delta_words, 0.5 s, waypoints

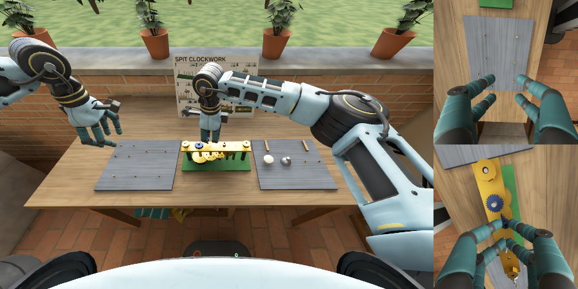R -18 408 347, 0 100 0, 18 0 98, 7, tips 18 -12 131, 19 11 131, -19 6 130, -19 -5 130. L -333 341 293, 0 100 0, 5 0 -100, 33, tips 19 24 131, 19 -25 131, -19 -24 131, -19 24 131. Base. Head 0 52. Camera 552, 0 79 61, 100 0 0

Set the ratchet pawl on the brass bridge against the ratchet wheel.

R left 1 down 15 tipaway 0 close 7t500507497i500486494m500489495r500511495 L right 0 open 1i500500500m500500500r500500500 B500500500
